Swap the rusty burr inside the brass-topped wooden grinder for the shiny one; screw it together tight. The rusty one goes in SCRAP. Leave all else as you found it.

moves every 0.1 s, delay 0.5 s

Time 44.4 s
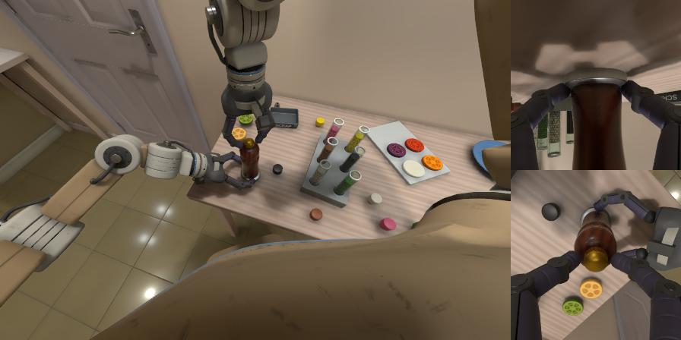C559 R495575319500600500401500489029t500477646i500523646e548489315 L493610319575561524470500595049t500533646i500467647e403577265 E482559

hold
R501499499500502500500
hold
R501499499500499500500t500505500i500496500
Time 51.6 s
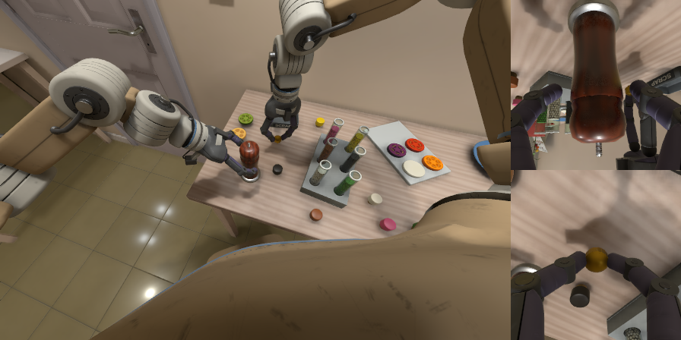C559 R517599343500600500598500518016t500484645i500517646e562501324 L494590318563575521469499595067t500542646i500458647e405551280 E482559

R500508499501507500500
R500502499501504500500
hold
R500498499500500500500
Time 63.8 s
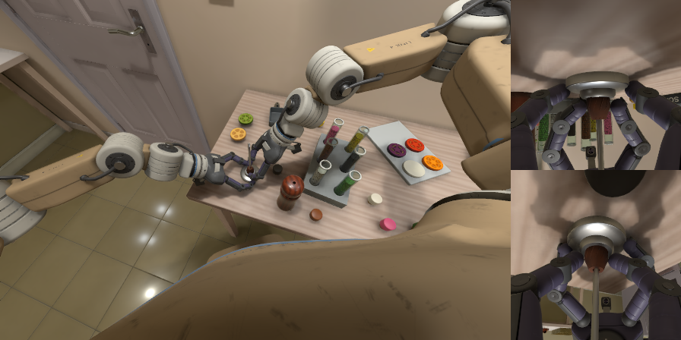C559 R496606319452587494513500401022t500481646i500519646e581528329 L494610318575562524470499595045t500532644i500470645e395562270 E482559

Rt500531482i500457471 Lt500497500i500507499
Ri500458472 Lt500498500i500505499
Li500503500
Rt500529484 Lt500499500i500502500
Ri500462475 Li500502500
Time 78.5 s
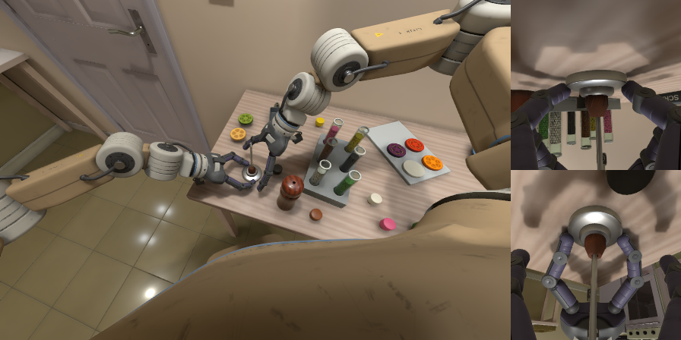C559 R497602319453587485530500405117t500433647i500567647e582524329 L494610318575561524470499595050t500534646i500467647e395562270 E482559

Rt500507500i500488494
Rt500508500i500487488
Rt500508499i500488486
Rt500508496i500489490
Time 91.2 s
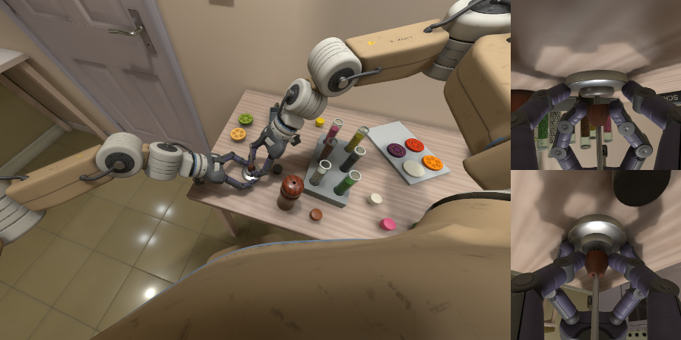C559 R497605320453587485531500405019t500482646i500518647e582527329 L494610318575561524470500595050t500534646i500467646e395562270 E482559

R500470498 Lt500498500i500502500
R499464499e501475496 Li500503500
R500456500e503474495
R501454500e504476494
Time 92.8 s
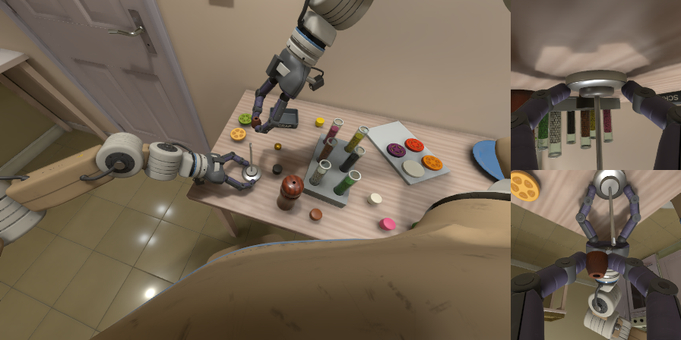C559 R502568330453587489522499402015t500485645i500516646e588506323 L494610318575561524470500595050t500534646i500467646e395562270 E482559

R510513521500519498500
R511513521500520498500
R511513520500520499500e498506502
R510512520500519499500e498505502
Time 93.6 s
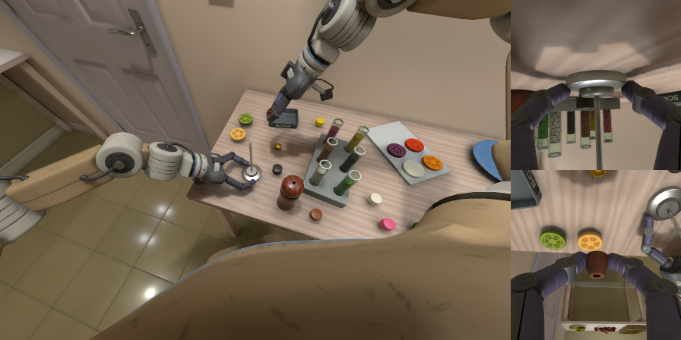C559 R512580350457589513467498406015t500485645i500516646e592512323 L493610318575561524470500595050t500534646i500467646e395562270 E482559

R509512520500518499500e489505505
R510513520500519499500e489506505
R510512521500519499500e486507506
R510513521500519498500e485507506
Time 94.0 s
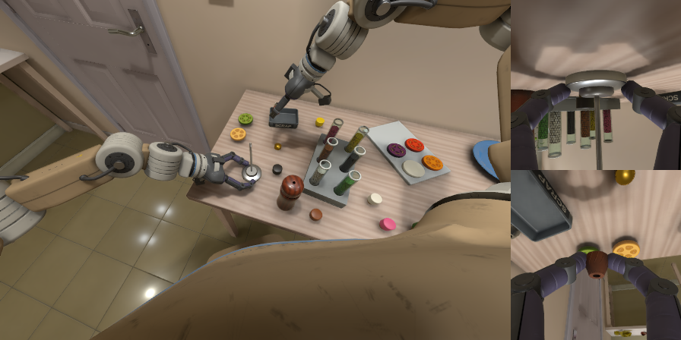C559 R516586360465591523441498419015t500485645i500516646e591515324 L493610318575561524470500595050t500534646i500467646e395562270 E482559

R510513520500518498500e484507506
R508517517500516499500e485510506
R506520514500513499500e485513506
R504521508500508499500e490512504
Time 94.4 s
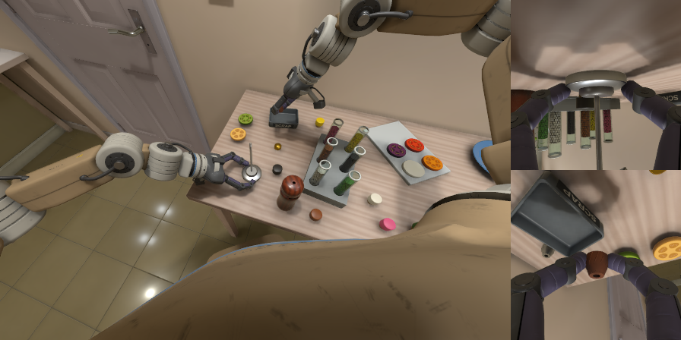C559 R520591368472591530424498436015t500485645i500516646e588516326 L493610318575561524470500595050t500534646i500467646e395562270 E482559

R501520502501504500500e494512503
R500518499e497511502
R500514499
R500507499
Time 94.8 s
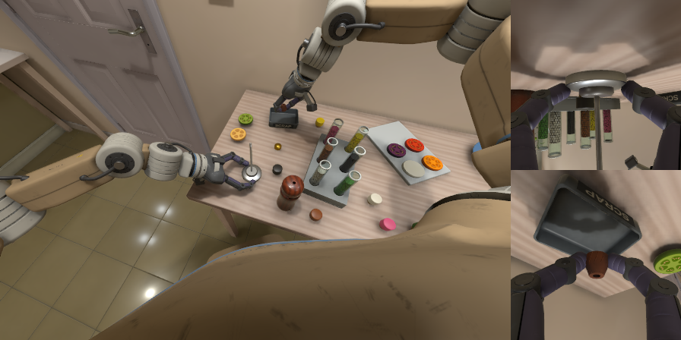C559 R524599377483592535410499457015t500485645i500516646e583520328 L494610318575561524470500595050t500534646i500467646e395562270 E482559

hold
hold
hold
hold
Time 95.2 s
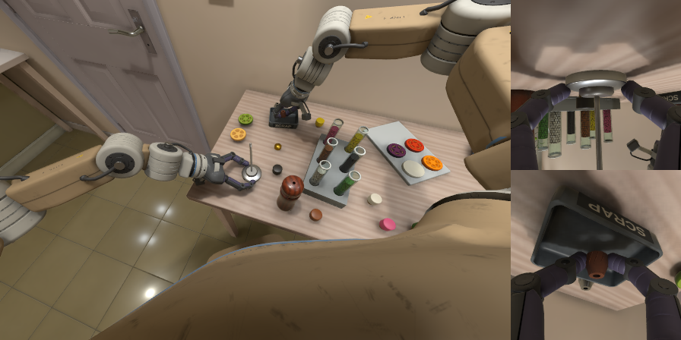C559 R525608379485592536407500462015t500485645i500516646e580525329 L493610318575561524470500595050t500534646i500467646e395562270 E482559

R500500498
R500501498
hold
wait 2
R500495498
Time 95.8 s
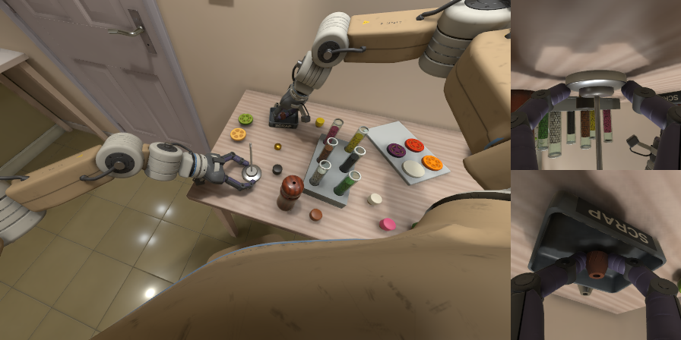C559 R525609379485592536407500462015t500485645i500516646e580526329 L494610318575561524470500595050t500534646i500467646e395562270 E482559

hold
hold
hold
Rt500528485i500459474 L494498496
R500502499t500513494i500479491 L487493494i500501500
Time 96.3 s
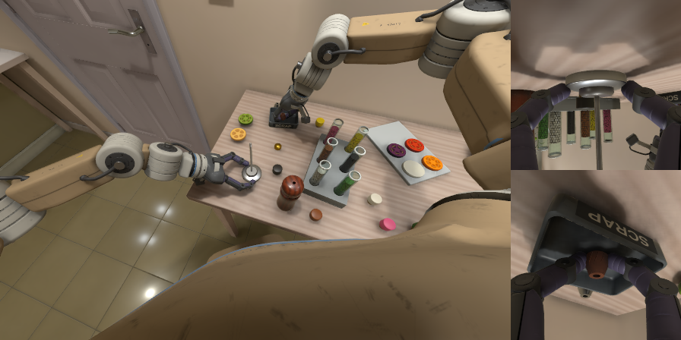C559 R525610378485592536408500462015t500485645i500516646e581526329 L494610318575561524470500595050t500534646i500467646e395562270 E482559

Rt500499500i500500501 L481486493t500501500i500499500
R499498499t500498500i500502500 L478479490500500501500t500507500i500492500
R499492499t500497500i500504500 L483473482499500504500t500512500i500487500
R499486500 L490468475498500506500i500489500
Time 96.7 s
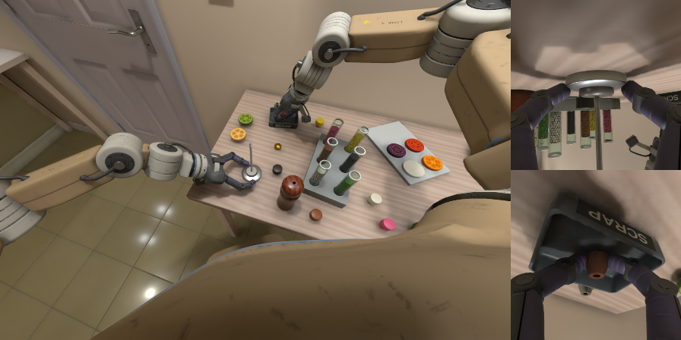C559 R525609378485592536407500462015t500485645i500516646e581526329 L493610318575561524470500595050t500534646i500467646e394562270 E482559

R500478501500502500500 L498468470497500509500t500506500
R499473504501504500500t500498500i500501500 L504471470496500510500
R497481509502509499500t500497501i500502500 L505478477497501508500
R496492515503515500500 L503486485498501505500
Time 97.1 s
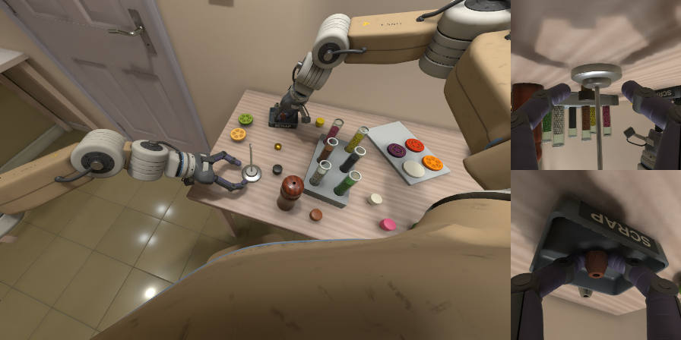C559 R525609378485592536408500462020t500482645i500519647e581526329 L485604314574563524469500595057t500537646i500464647e387556267 E482559

R495499518504518500500t500498501 L501492492
R495500518504518500500 L500496496
R495500516505516500500t500499500
R497500514505514501500
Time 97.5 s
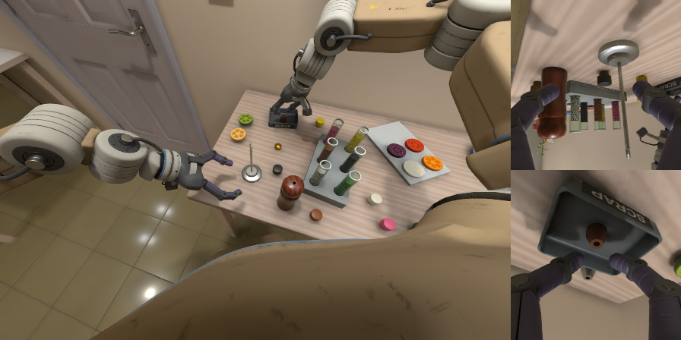C559 R525600380486592537406500466025t500480645i500521646e578521329 L485592303566572522469500595073t500545646i500455647e388544272 E482559

R498500509504510501500
R498499505502506500500
R499499502501503500500
hold
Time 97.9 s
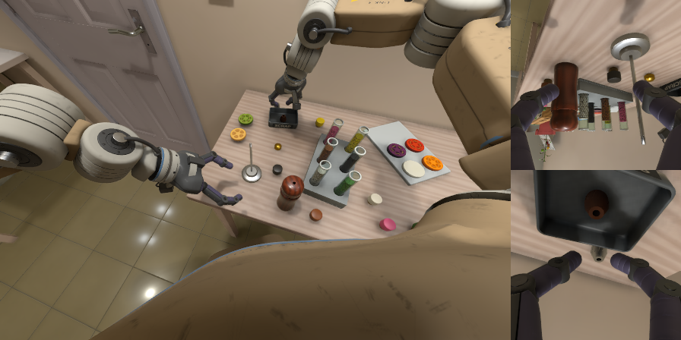C559 R523600388497590544400501491028t500477646i500522646e568523330 L485589300564574520470500595074t500545646i500455647e389542273 E482559

hold
hold
hold
R497505500t500498500i500502500
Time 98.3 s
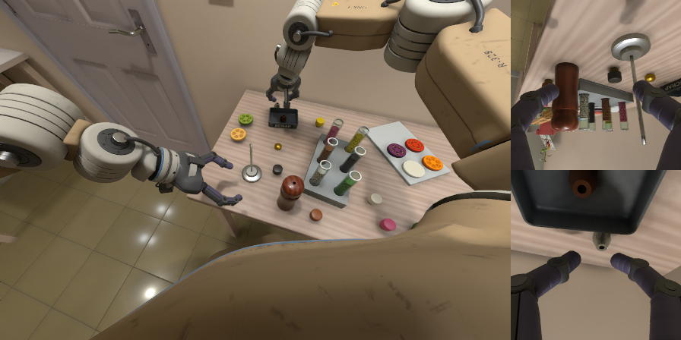C559 R522601393502588548400500504029t500477646i500522646e563524330 L485589300564574520470500595074t500545646i500455647e389542273 E482559

R495511503501500500500
R496517505
R498518506
R500515504
R501510503
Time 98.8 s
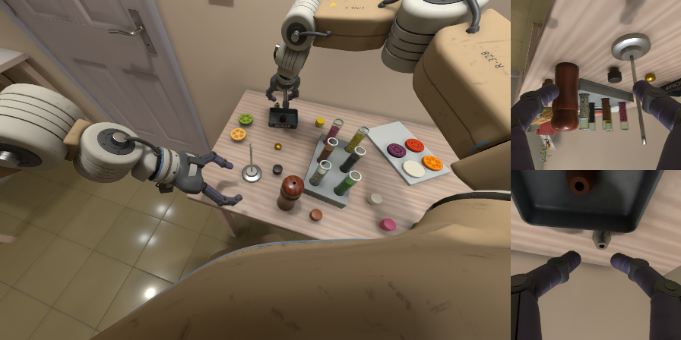C559 R522601393502588548400500504029t500477646i500523646e563525330 L485589300564574520470500595074t500545646i500455647e389542273 E482559

hold
hold
R500499498
hold
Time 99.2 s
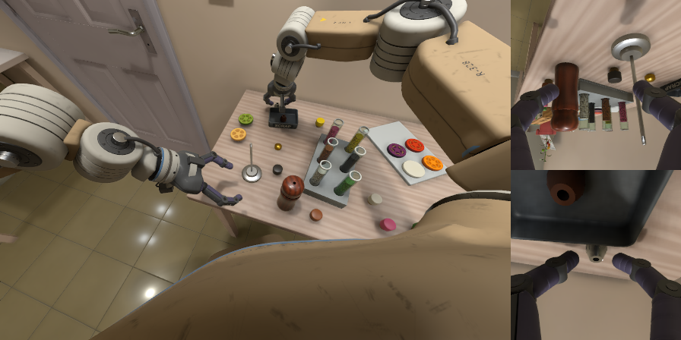C559 R521609396502587548400500504033t500475646i500524646e560530330 L485589300564574520470500595074t500545646i500455647e389542273 E482559

hold
R500498497
hold
R500498498
R500498498
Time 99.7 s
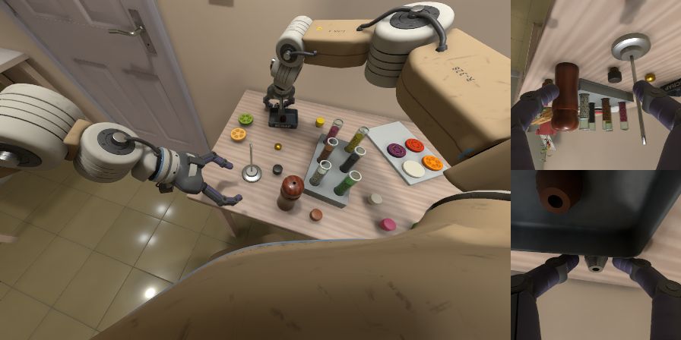C559 R521611396502587549400500504033t500475646i500524646e559531330 L485589300564574520470500595074t500545646i500455647e389542273 E482559

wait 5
R501498498
hold
hold
hold
Rt500510500i500490500
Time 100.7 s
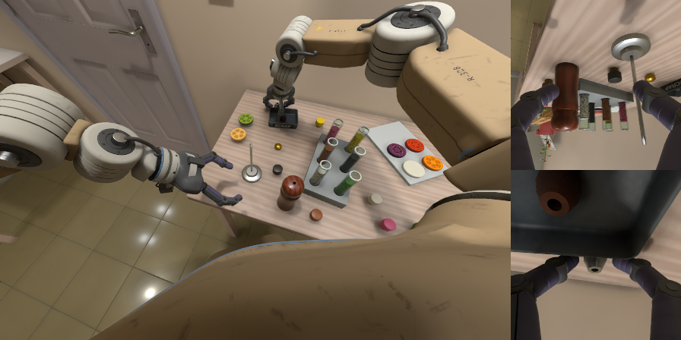C559 R521610396502587549400500504033t500475646i500524646e559531330 L485589300564574520470500595074t500545646i500455647e389542273 E482559

Rt500503499i500495499
Rt500503500i500497500
Rt500504500i500496500
Rt500504501i500497501
Rt500504500i500496500
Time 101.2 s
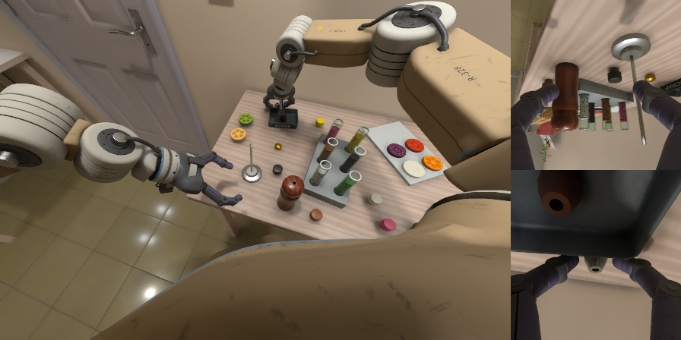C559 R521610396502587549400500504029t500477646i500523646e560531330 L485589300564574520470500595074t500545646i500455647e389542273 E482559

Rt500503499i500495498
R501499499t500508497i500488495
Rt500512495i500481492
hold
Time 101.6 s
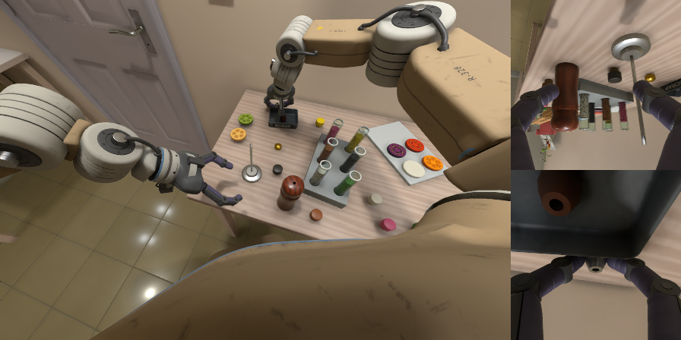C559 R521610396502587549400500504019t500482646i500518647e560531330 L485589300564574520470500595074t500545646i500455647e389542273 E482559

Rt500513495i500481493
R500498498
R500497498
R500495498
R501495499
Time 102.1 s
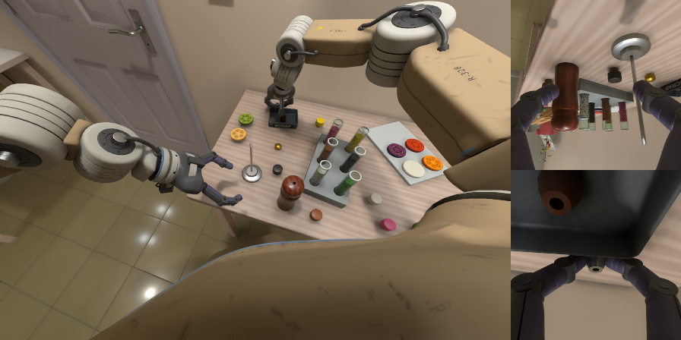C559 R521610396502587549400500504016t500484646i500516646e560531331 L485589300564574520470500595074t500545646i500455647e389542273 E482559

R501496499
hold
hold
hold
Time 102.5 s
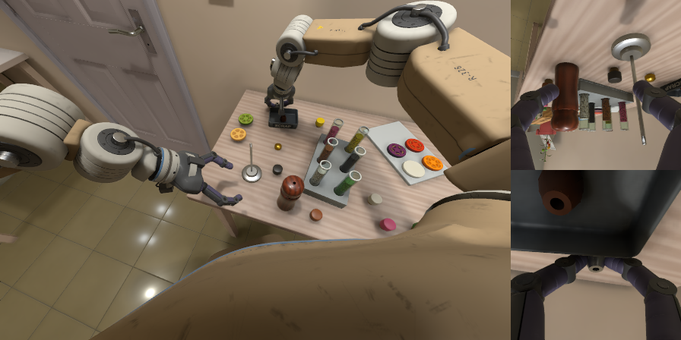C559 R521610396502587549400500504015t500484646i500516646e560530330 L485589300564574520470500595074t500545646i500455647e389542273 E482559

R500490498
R500480497e498488500
R499471493500497500500e504482499
R497467488500493500500e511479498
R495473480500487500500
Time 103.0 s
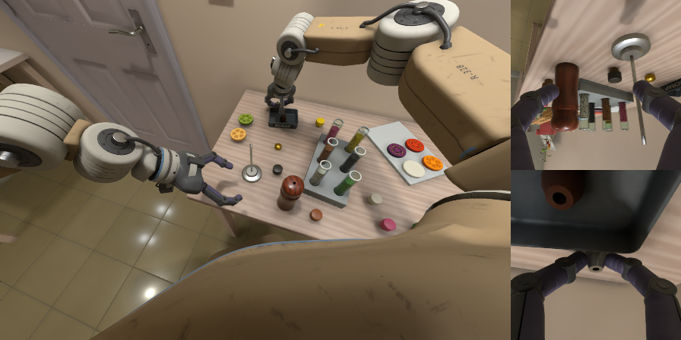C559 R521609396502587549400500504015t500484646i500516646e560530330 L485589300564574520470500595074t500545646i500455647e389542273 E482559

R494481475500483500500
R493485472499481500500
R492486471499480500500
R492487472500480500500
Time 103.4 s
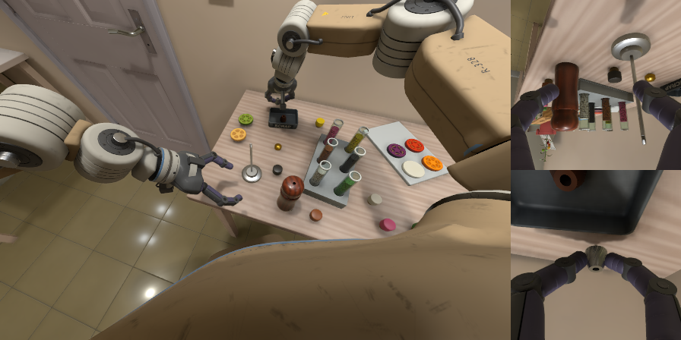C559 R520600394500587549400500501015t500484646i500516646e563523330 L485590300564574520470500595074t500545646i500455647e389542273 E482559

R492487471500480500500
R492486471499480500500
R491486471499481500500
R491486472500481500500
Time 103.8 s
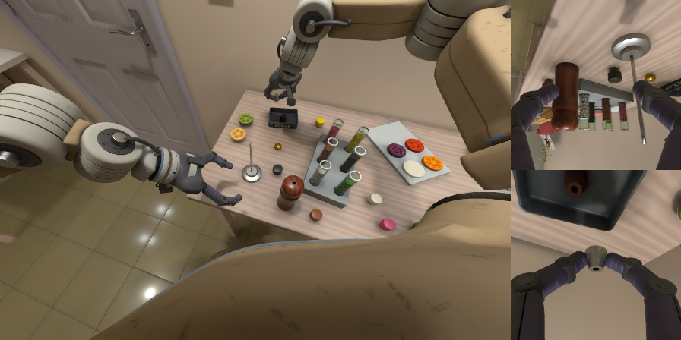C559 R517593384488587547403500476015t500484646i500516646e574518329 L485589300564574520470500595074t500545646i500455647e389542273 E482559

R492487472500480500500e512493495
R492487472499480500500
R491486472499480500500
R491486472500480500500
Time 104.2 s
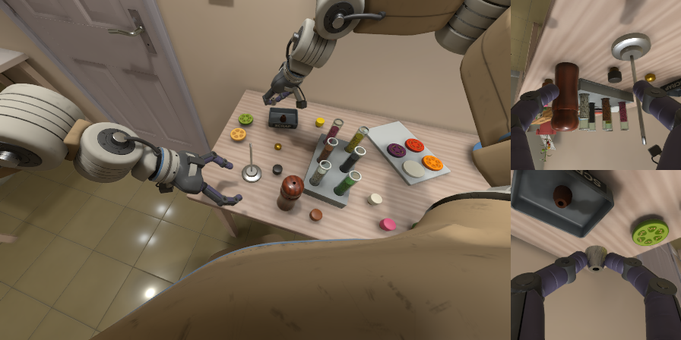C559 R514587372475587542414500449015t500484646i500516646e582515327 L485589300564574520470500595074t500545646i500455647e389542273 E482559

R492487472500480500500
R492487472499480500500
R491486473499481500500
R491486472500481500500
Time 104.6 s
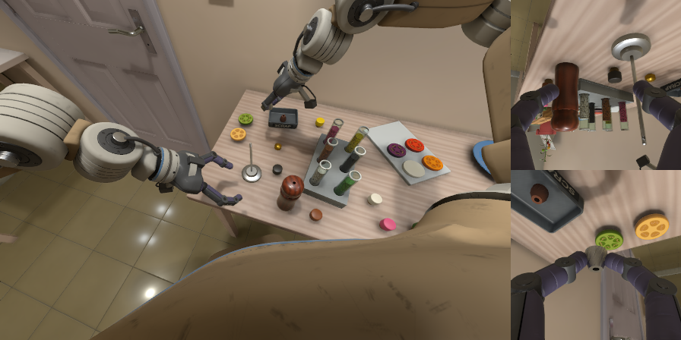C559 R510583362465587535429500429015t500484646i500516646e586513325 L485589300564574520470500595074t500545646i500455647e389542273 E482559

R491487472500481500500
R491487472499480500500
R491487473499480500500
R491486473500481500500e495491499
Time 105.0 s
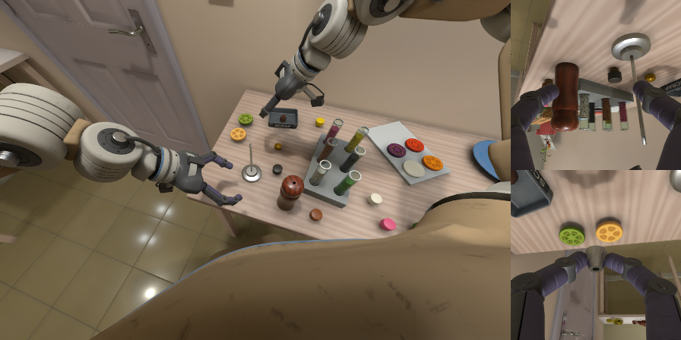C559 R506577348456587521457500410015t500484646i500516646e589510324 L485589300564574520470500595074t500545646i500455647e389542273 E482559

R491487472500482500500e494491499
R491492471500484500500e492494500
R491498473499488500500
R492501477499493500500
